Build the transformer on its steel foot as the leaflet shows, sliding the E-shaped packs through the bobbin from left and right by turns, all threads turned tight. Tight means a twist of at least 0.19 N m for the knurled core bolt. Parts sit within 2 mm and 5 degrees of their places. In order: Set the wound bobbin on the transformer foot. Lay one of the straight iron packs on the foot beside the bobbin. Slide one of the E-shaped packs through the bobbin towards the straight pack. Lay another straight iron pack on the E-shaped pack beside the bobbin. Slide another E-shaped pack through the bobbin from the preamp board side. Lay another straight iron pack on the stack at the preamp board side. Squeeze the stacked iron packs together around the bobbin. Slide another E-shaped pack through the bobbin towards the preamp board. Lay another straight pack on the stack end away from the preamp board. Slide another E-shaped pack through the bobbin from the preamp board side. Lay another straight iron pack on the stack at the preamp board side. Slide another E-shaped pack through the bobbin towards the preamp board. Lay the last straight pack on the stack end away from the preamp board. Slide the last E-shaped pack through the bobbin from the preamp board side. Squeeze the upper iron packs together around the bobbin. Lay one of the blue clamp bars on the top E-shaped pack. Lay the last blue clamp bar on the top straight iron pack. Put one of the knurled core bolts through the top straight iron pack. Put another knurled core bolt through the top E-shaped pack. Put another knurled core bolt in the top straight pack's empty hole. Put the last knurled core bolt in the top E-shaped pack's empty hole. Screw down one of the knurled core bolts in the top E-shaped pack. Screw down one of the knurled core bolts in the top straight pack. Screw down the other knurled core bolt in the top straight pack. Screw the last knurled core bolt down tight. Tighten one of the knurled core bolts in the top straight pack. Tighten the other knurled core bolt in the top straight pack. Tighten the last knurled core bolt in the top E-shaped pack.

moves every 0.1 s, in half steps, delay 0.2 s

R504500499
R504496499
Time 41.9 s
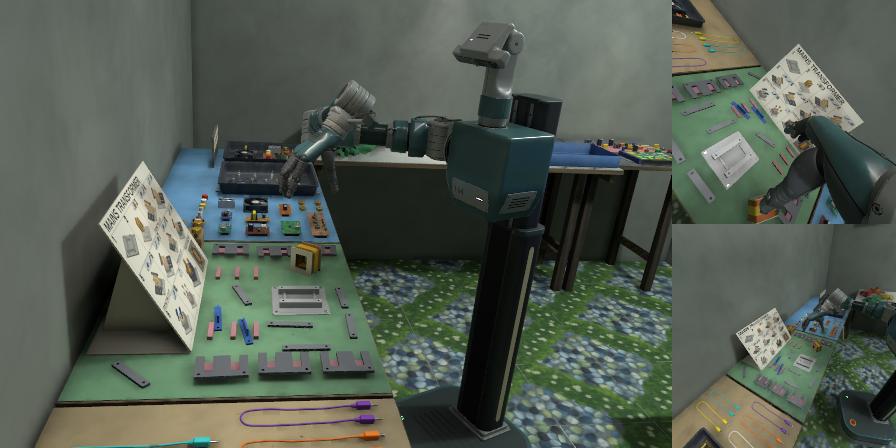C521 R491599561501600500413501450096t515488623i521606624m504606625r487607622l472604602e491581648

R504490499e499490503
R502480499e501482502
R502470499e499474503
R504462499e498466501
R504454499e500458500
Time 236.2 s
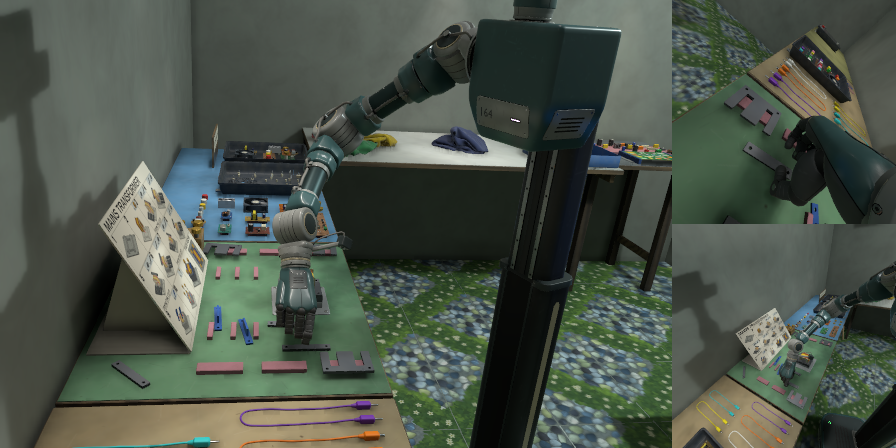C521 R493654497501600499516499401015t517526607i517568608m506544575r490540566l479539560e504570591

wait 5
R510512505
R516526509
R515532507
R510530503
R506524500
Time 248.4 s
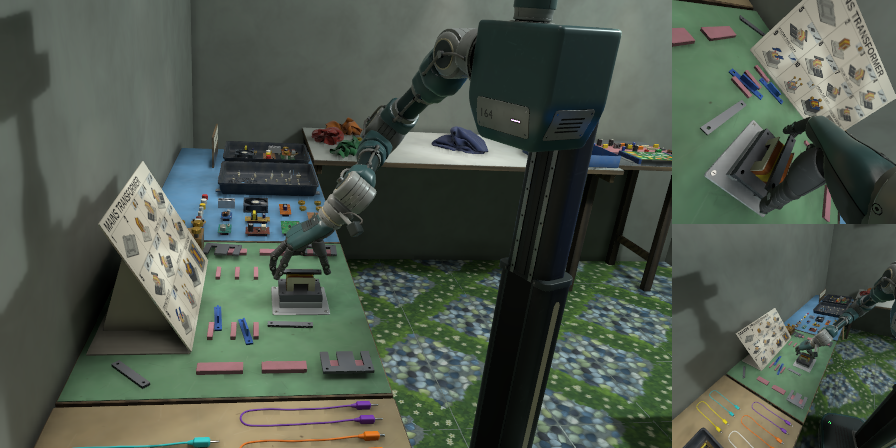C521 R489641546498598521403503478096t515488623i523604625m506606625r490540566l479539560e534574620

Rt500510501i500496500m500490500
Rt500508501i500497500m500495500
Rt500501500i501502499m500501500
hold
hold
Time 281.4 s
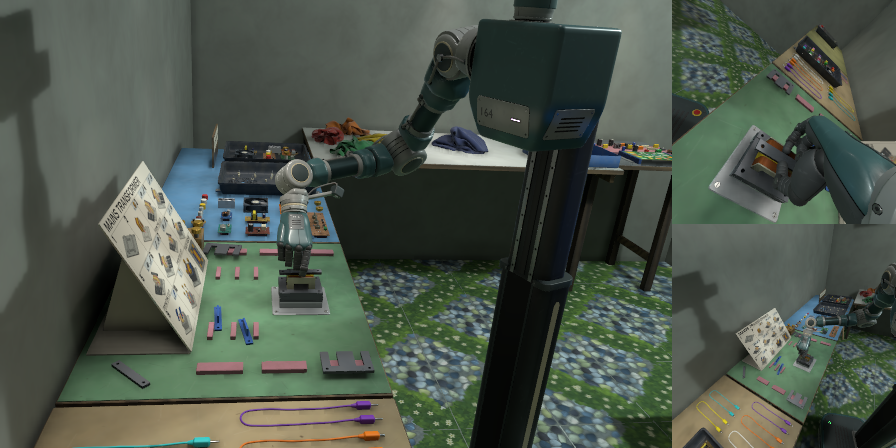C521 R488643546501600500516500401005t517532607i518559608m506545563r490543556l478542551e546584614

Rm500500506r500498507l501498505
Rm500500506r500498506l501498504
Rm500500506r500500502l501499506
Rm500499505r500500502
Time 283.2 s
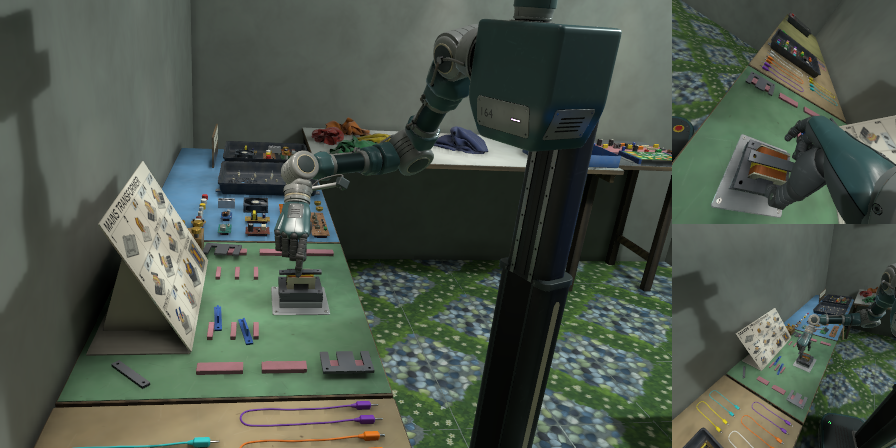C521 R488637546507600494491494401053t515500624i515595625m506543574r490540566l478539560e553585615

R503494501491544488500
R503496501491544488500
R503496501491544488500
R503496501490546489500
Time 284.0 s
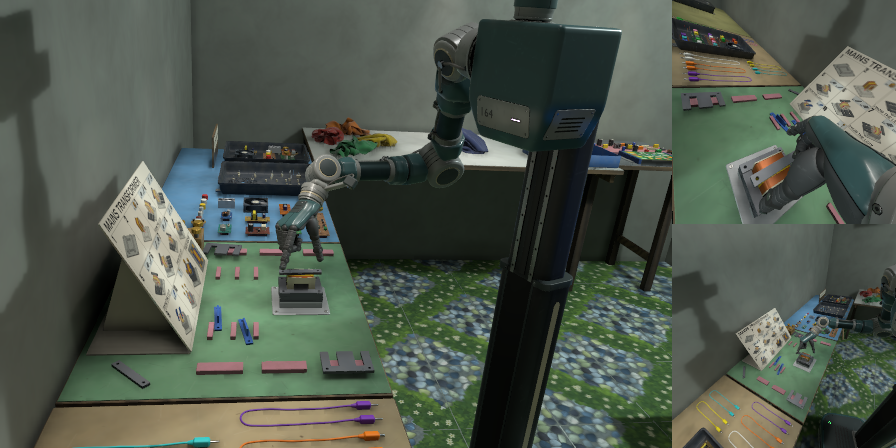C521 R488635546514595473434489426071t515488623i515606624m506543574r490540566l478539560e572590609

R504496501489546487500
R503498501492540490500
R502498499495530491500e522502485
R502498499496518495500e509494507
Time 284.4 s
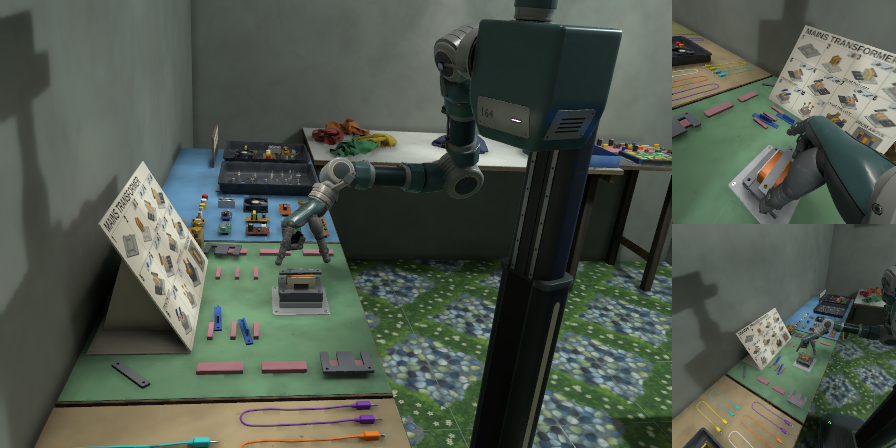C521 R488633546511591459409493459071t515488623i515606624m506543574r490540566l478539560e583593600

hold
R501500497
hold
hold
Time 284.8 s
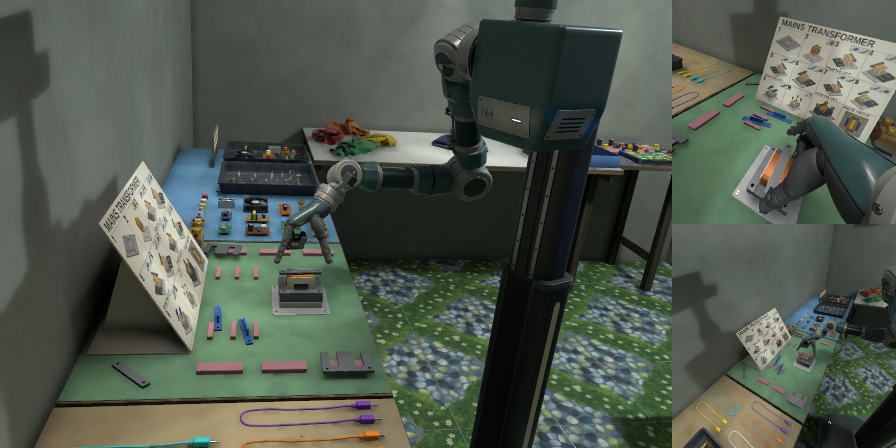C521 R488633546509589455404496473071t515488623i515606624m506543574r490540566l478539560e586593598

hold
hold
R499500498
hold
R501500497
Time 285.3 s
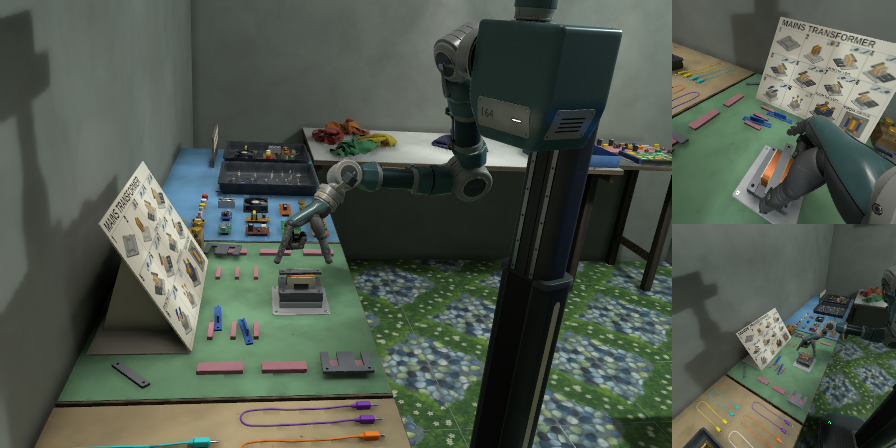C521 R488633545509589455404496473071t515488623i515606624m506543574r490540566l478539560e586593598

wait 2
Ri501500500m500500501
Ri503500500m499501512
Ri506501500m498513534
Ri507502500m499544547
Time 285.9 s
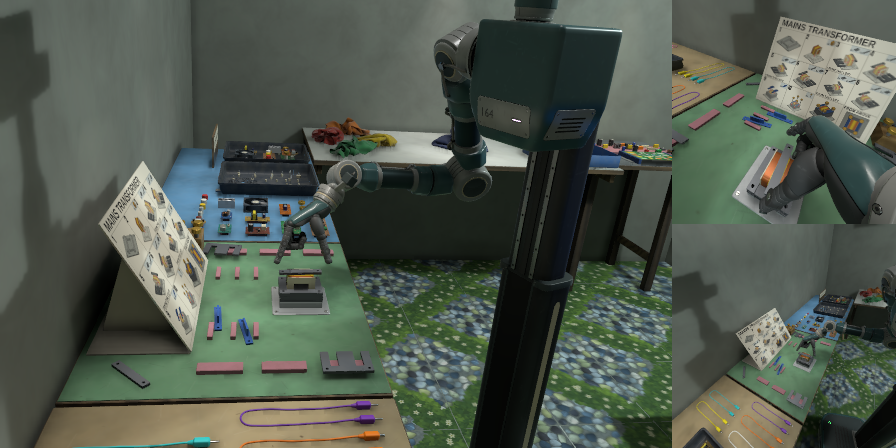C521 R488633545509589455404496473071t515488623i516604624m506543575r490540566l478539560e586593598

Rm501557535
Ri503503499m502545515
Rm501524501
hold
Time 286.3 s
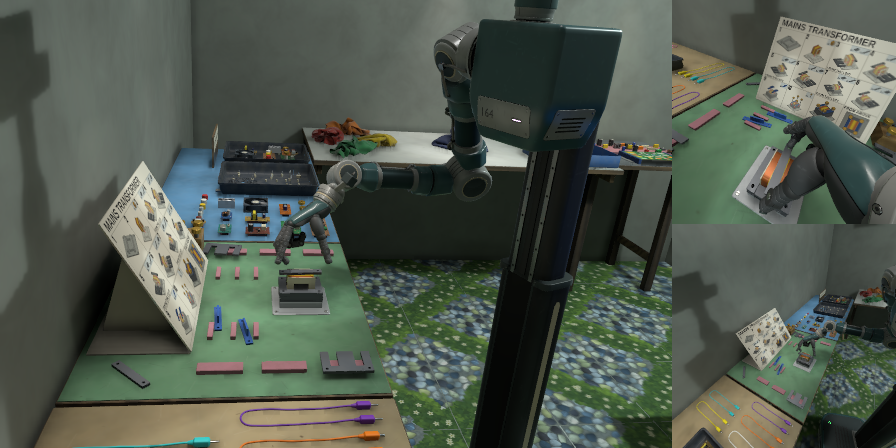C521 R488633545509589455404496473090t515488623i523604625m505582624r490540566l478539560e586593598

hold
R499516498m500501500
R499532498
R499534498
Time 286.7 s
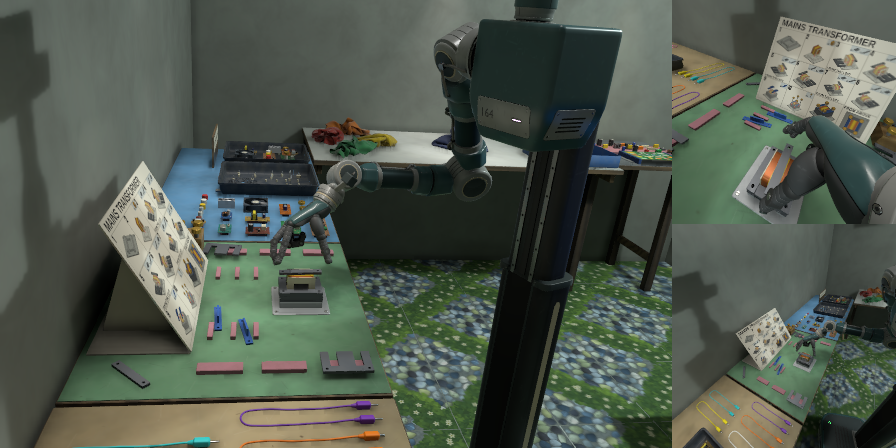C521 R488634545509589455404496473096t515488623i524604625m506606625r490540566l478539560e586593598

R502526499
R502514499
R502504499502502499500
hold
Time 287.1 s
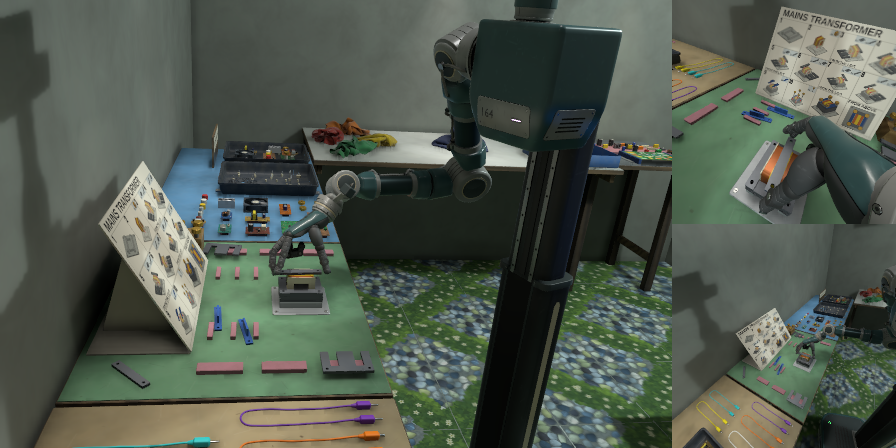C521 R488640545509589455404496473096t515488623i524604625m506606625r490540566l478539560e586594597

hold
Rt500502501i500497501m500497500
Rt500508501i500495500m500492500
Rt500506501i500496500m500495500
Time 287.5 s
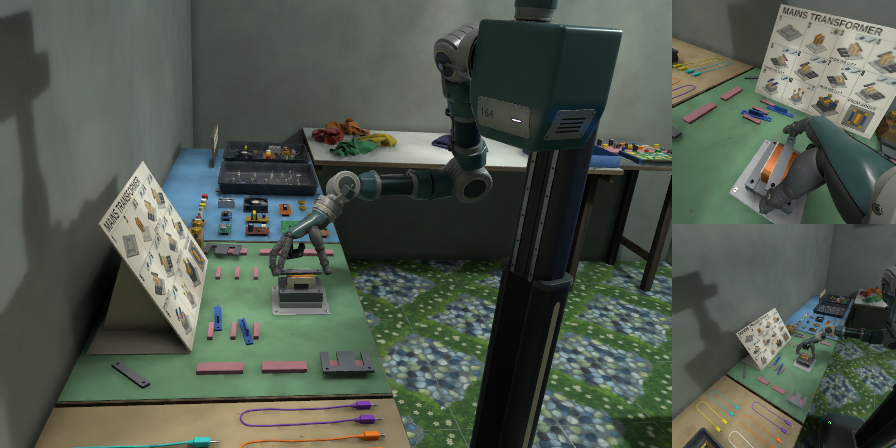C521 R488640545509589455404496474096t515488623i524604625m506606625r490540566l478539560e586594596

Rt500506501i500499499m500495500
Rt500500501m501500500
hold
Rt499502501i500508498m500498500
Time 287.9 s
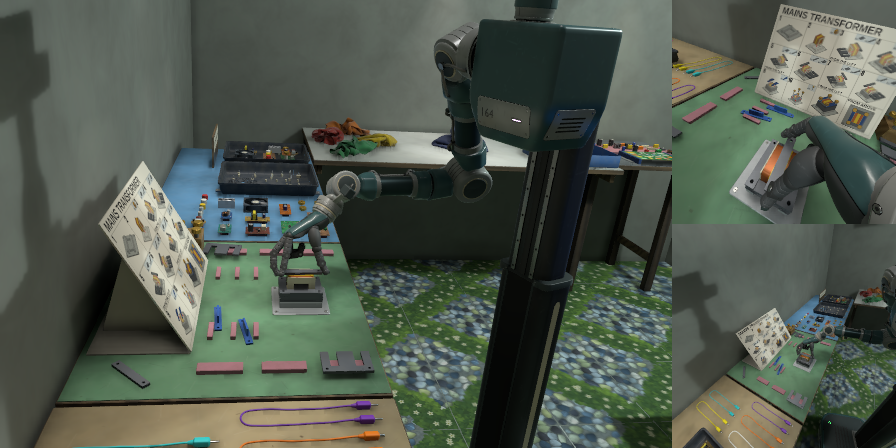C521 R488640545509589456404496474092t516492623i523595627m506602625r490540566l478539560e586594597

Rt499507502i500505499m500495501r500500499l501500499
Rt500511503i500501500m499493501r500500497l501500497
Rt500511503
Rm500492500r500500497l501500497
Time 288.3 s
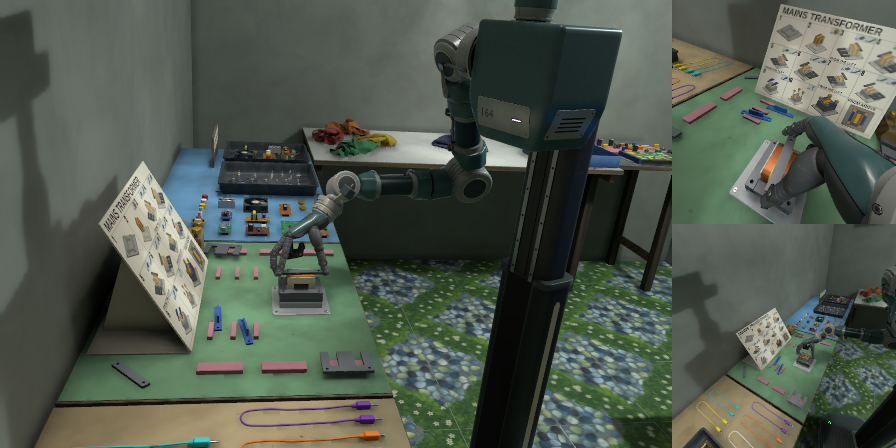C521 R488640545509589456404496474093t515493625i523600626m506602625r490540565l479539559e586594597

Rt500509502r500500497
Rl500500498
Rr500500497l500500498
hold
R502498499t499508502m500491501r500501497l500501498
R501490508
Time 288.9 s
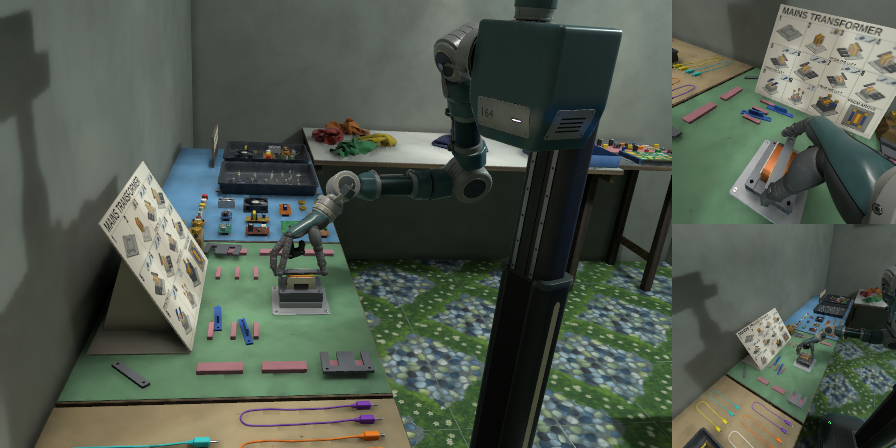C521 R488640545509589456404496474090t516495625i523598627m506603625r490540560l479540554e586594597

R499484520500502500500
R497486537500504500500r500501499l500501498
R498498548500506500500
R500522536t499506501i500499501r500501499
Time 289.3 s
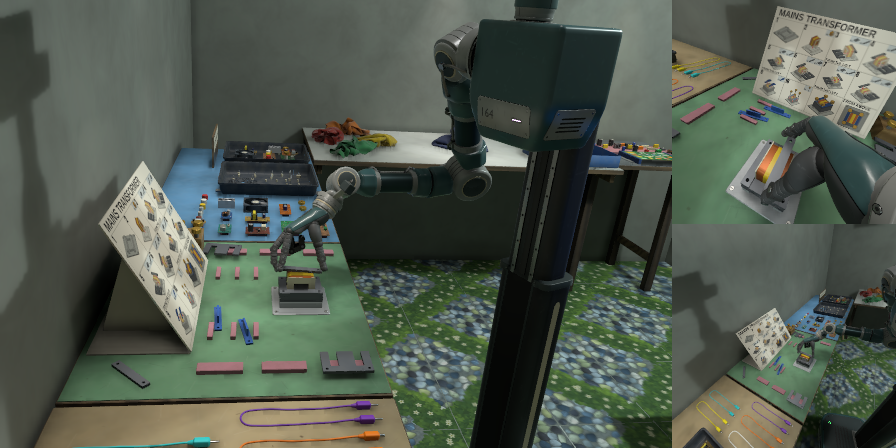C521 R488638549508589455403496475086t516498626i523598627m506599626r490541557l479541552e586593598

R500540513t500504500i500498500r499501499
R501540497r499501499
R502526493
hold
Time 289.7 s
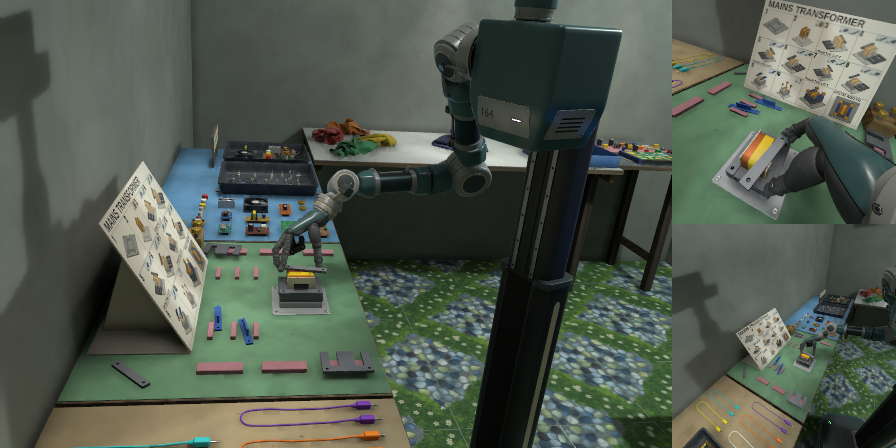C521 R487643555507589455403496477073t515506627i523594627m506594626r490542556l478541551e586592601

Rt500497499i501504498m500501499r500500501l500500501
R502500499500500500500r500500502l501500502
Rl501499502
R499498498m500499500r500500502
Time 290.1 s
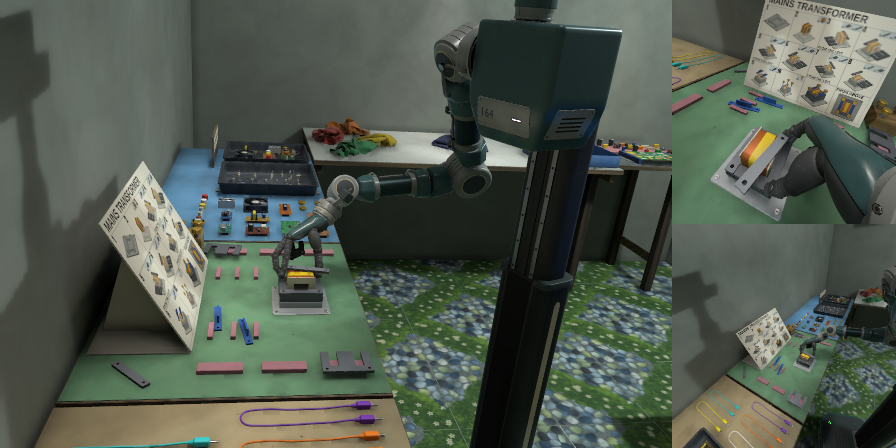C521 R487645554507589455403496477074t516505626i523593628m506594625r490542557l478541551e586592600

R497498497t500498500i500505499m500501501l501500502
R495496498t500492499i500509498m500506501r500498504l501498502
R492492501t500486498i501511497m500511500r500500504l500499505
R492486501t500487497i501509497m500510499r500501504
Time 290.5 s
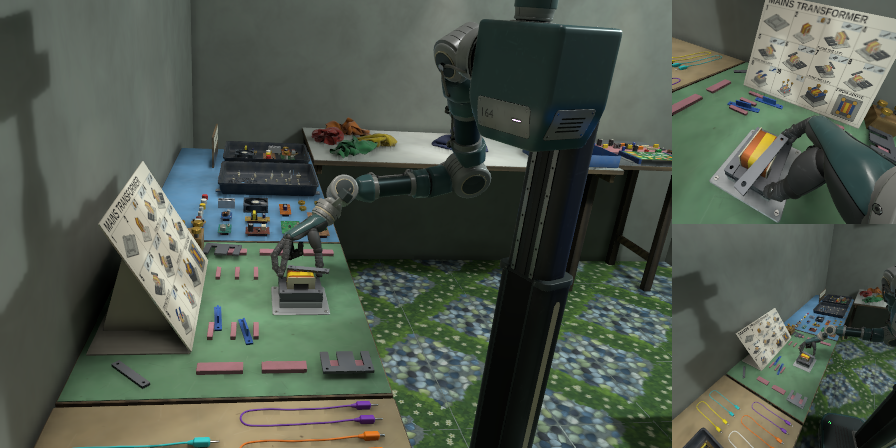C521 R487645554507589455403496477078t515502626i523595627m506595626r490542559l479541554e586592600

R496474499r500500503l500500503
R499460498l500500502
R507456495500504500500t500499500m500501500
R514462493500508500500i500503499r500499501
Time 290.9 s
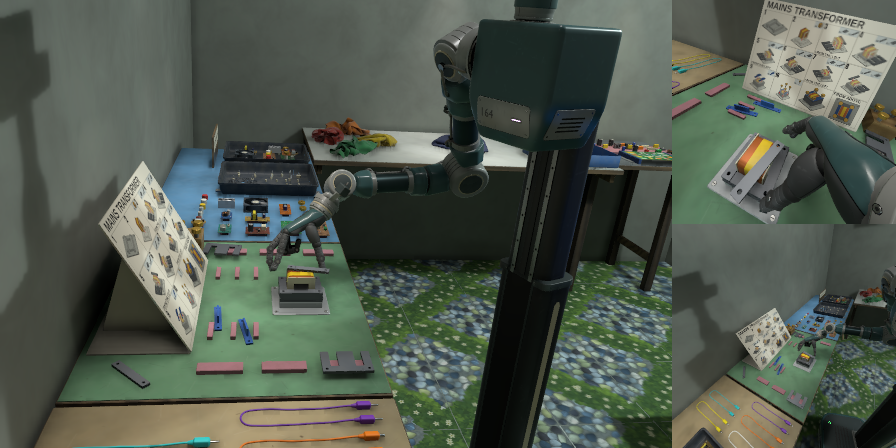C521 R485641555507589455403496477096t515488623i524603625m506606625r490542564l479539558e585592601

R522476485500514500500e534498483
R527490480500520500500r500499501e541496479
R529498479500522500500e544496475
R525500482500520500500e539498473
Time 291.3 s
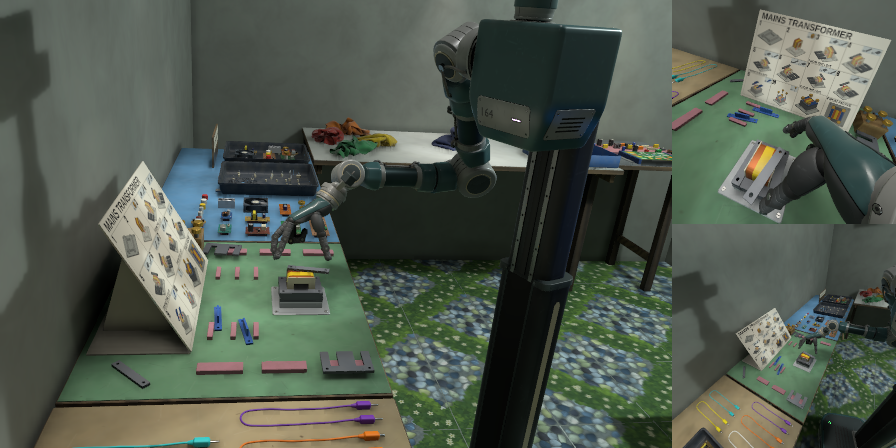C521 R488634553503589455401496485096t515487623i524605625m506606625r490540565l478539559e589592600

R517500488500512500500e527498482
Re511498494
hold
R499500498500500500500
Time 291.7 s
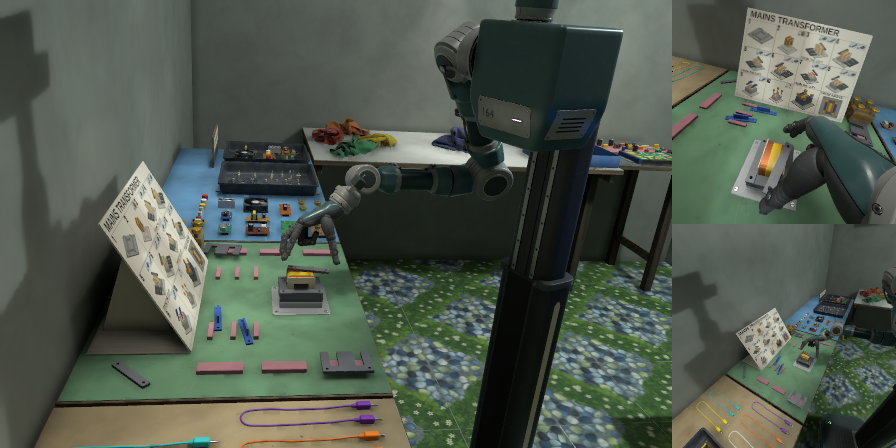C521 R493634550498589455400496497096t515488623i524605624m506607625r490540566l478539559e597591594

hold
hold
R501512496501500502500e497500510
R499522496e495498515
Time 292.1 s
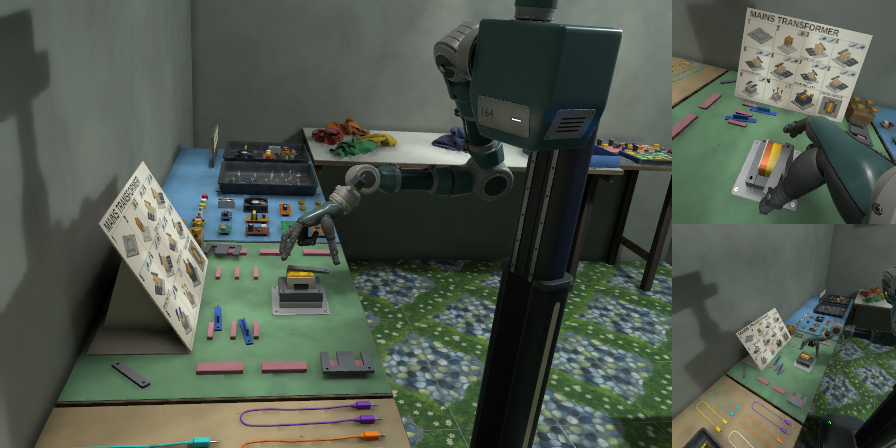C521 R492634550498589454400496497096t515488623i524605624m506607625r490540566l478539559e597591594

R499522498500502500500e493496515
R500518500e493494515
Re496496512
R501504497
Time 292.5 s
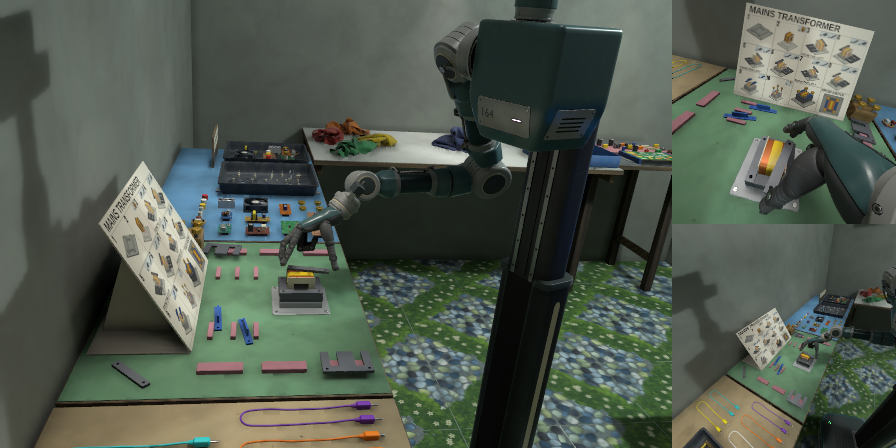C521 R492638550497589455400496498096t515488623i524606624m506607625r490540566l478539559e597591596

hold
R501500497
Rt500503501i500497501m500497500
Rt500505501i500495501m500495500
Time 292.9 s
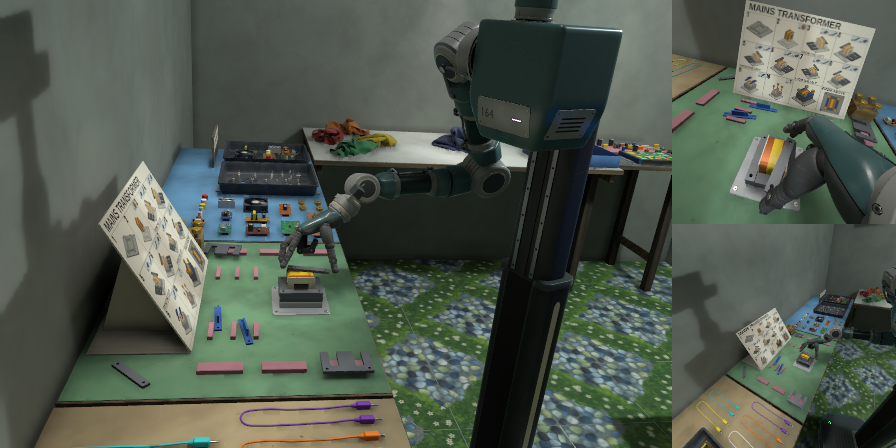C521 R492639549497589455400496498096t515488623i524606624m506607625r490540566l478539559e596590597

Ri500495501m500494500
Rt500505500m500494500
hold
Rt500501500m500500501
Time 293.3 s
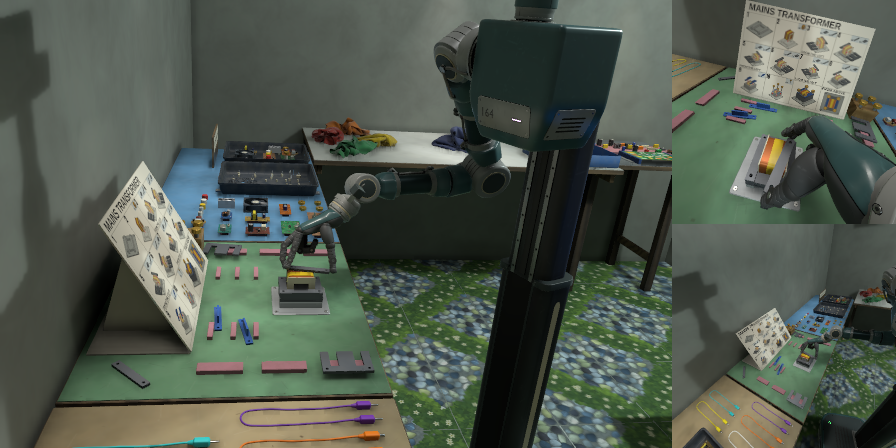C521 R492639549497589455400496498092t515492624i523597627m506601625r490540566l478539559e596590597

Ri500504498
Ri500504498
Rt499505501i500508498m500499500
Rt500510502i500506499m500497500r500500499l501500499
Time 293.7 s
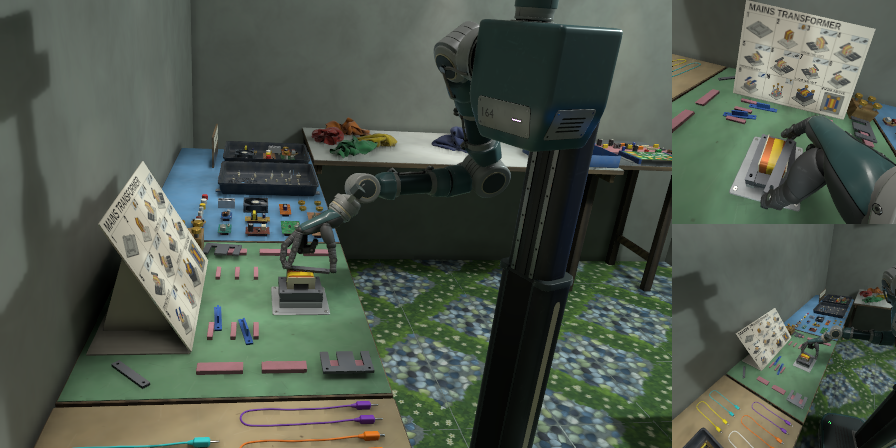C521 R492639549497589455400496498091t516493624i523595627m506602626r490540566l478539559e596590597

Rt500511502i500503499m500496500r500500497l501500497
Rt500508501m500495500
Rm500493500r500500497l501500497
Rr500500497
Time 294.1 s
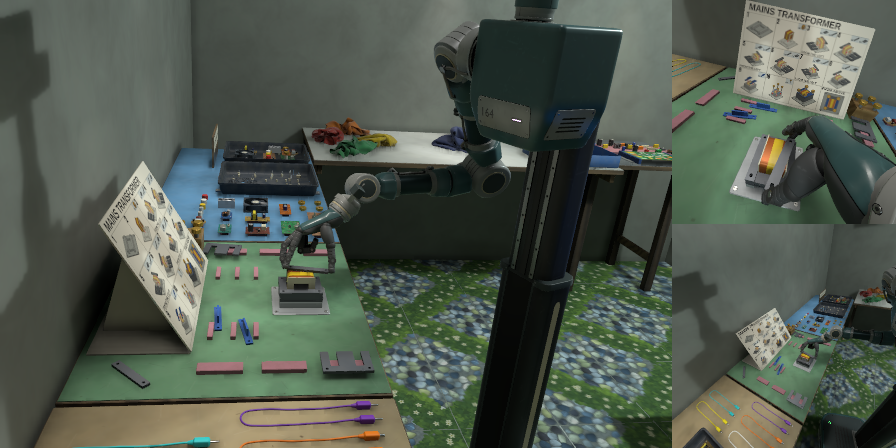C521 R492639549497589455400496498090t516497625i523600626m506603625r490540564l479539557e596590597

Rt499506501l500500498
R499500498500498500500r500500497l500500498
R497500497500494500500
R494500494500492500500m500494501r500501498l500501498e476494534
R491498493500490500500
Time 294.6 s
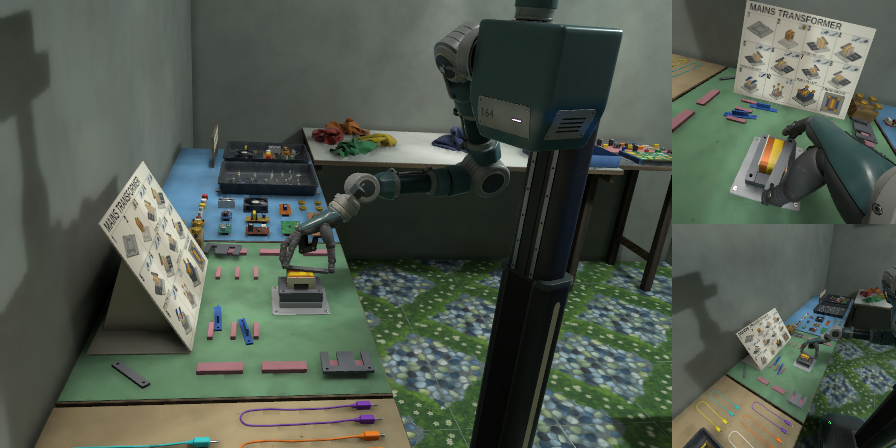C521 R492639549498589455400496497090t516496624i523600626m506602625r490540560l479539554e596590597

R491498493500488500500
R493500492501488502500r500501499l500501499
R493500492501490502500
R493500492500490500500
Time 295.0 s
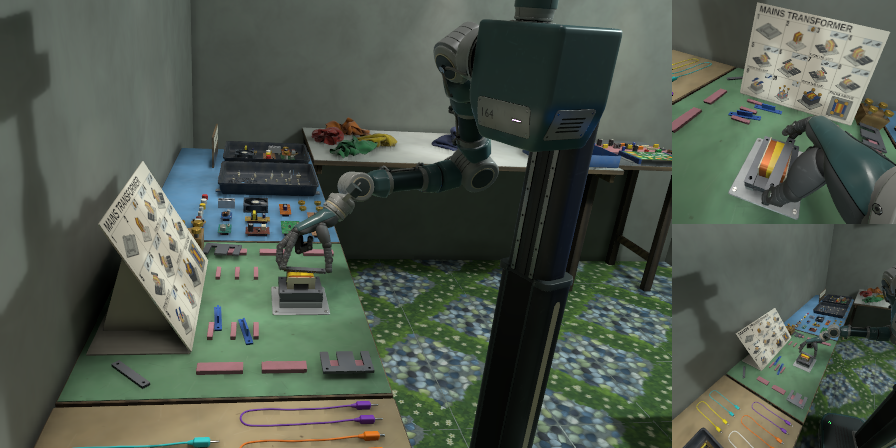C521 R490639548501589455401496489090t515496625i523600626m506603625r490541558l479541552e590589604

R491500493500490500500
R492500495500490500500
R494500494500490500500
hold
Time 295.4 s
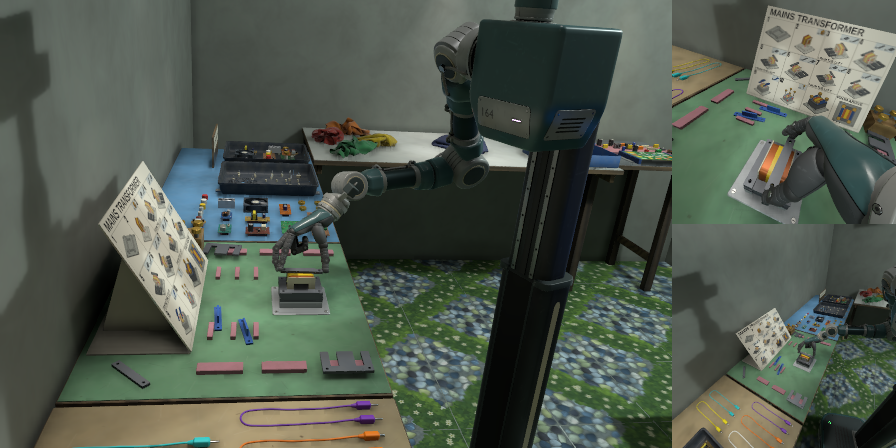C521 R489639547504589455402495481090t515496625i523600626m506603625r490541558l478541552e585588608

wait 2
Rt500503500m500497500
Rt501500500m500499500
Rt500499500i500501500m500501500
Rt500498500i500502499m500502500
Rt500498500i500502499m500502500
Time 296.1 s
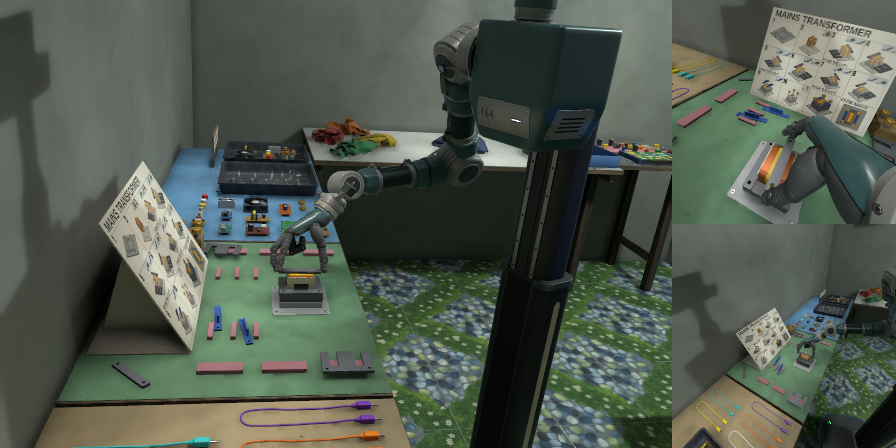C521 R488639547506589455403495478091t516496624i523600626m506603625r490541558l478541552e582588610

Rt500497500i500503499m500502500
Rt500494499r500500502l500498502
Ri501506498l501498503
Rr500499506l501499505
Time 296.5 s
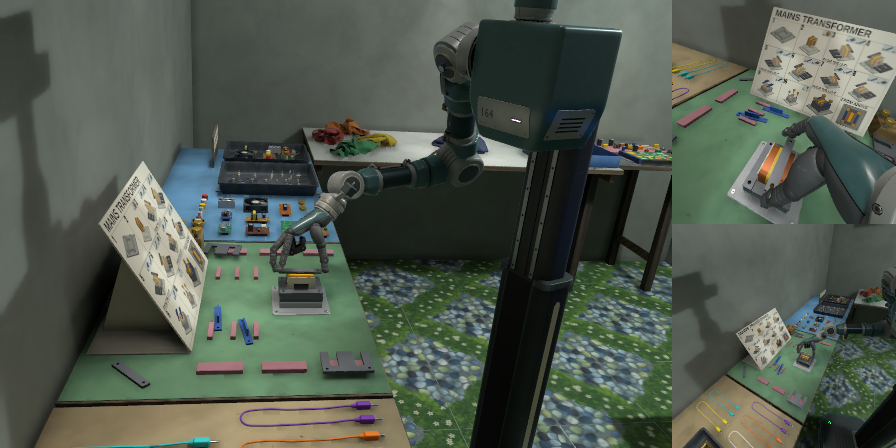C521 R488639547506589455403495478095t516492624i523599626m506605625r490541558l478541552e582588610

hold
Ri500503499r499500504l500500503
Rr500500502
Rr500500502l500500502
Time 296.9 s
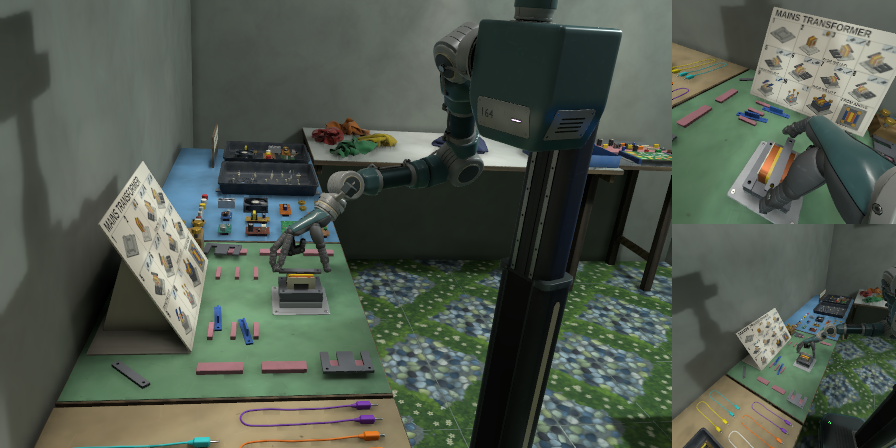C521 R488639547506589455403495478096t516488623i524603625m506606625r490540563l479539557e582588610

hold
Rl500500501
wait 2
R499504498
R499510498
hold
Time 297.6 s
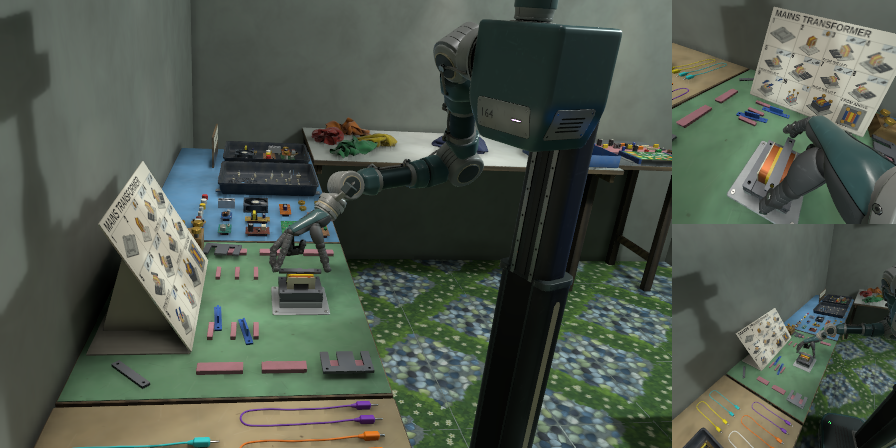C521 R488639547506589455403495478096t515488623i524605625m506606625r490540566l478539559e582588610

hold
R502500499
hold
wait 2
Rt500505501i500495501m500495500
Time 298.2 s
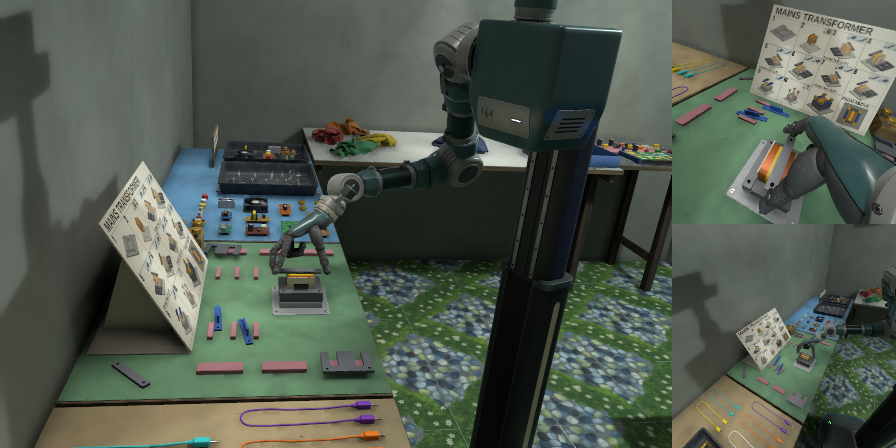C521 R488640547506589455403495478096t515488623i524605625m506606625r490540566l478539559e582588610

Rt500510501
Rt499508501m500495500
Rt499501500m500499500
hold
hold
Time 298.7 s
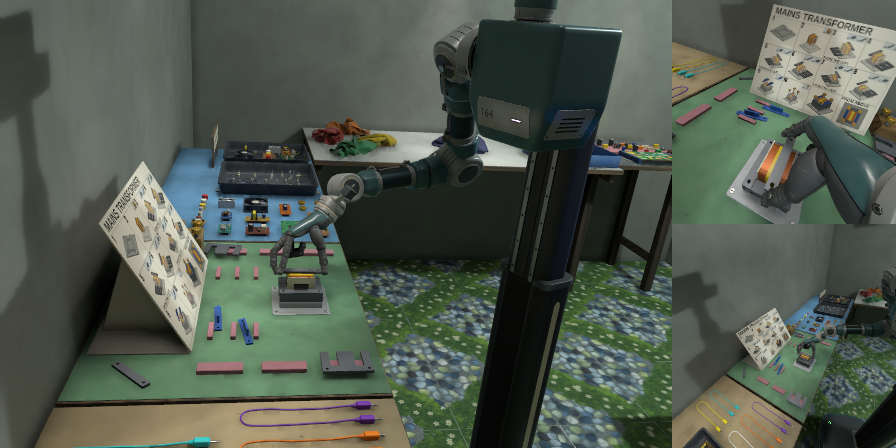C521 R488640547506589455403495478090t515494624i523596627m506603625r490540566l478539559e582588610

Rt501508501i500506498m500497500
Rt501513502i500504499m500495501r500500498l501500498
Rt501515502i500502500m500493501r500500497
Rt500512502m500491501l501500497
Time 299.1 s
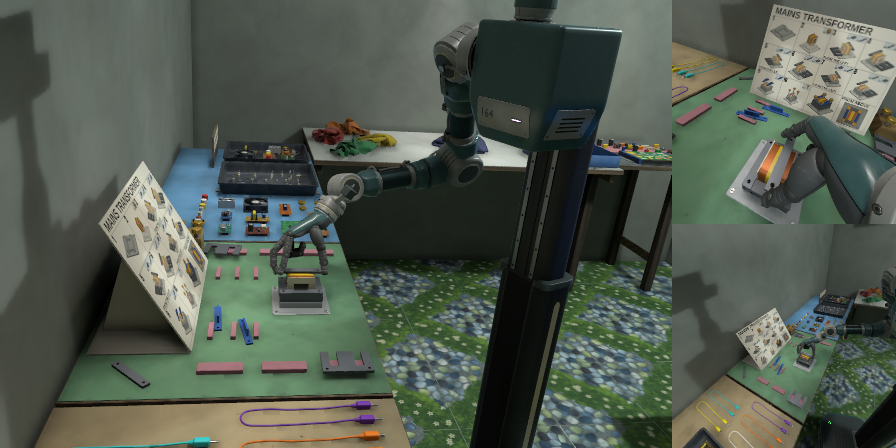C521 R488640547506589455403495478089t515495624i523596627m506603625r490540566l478539559e582588610

Rt499509501r500500497
Rm500489501r500500497l500500498
Rr500500497l500500498
hold
Rr500500497l500501498
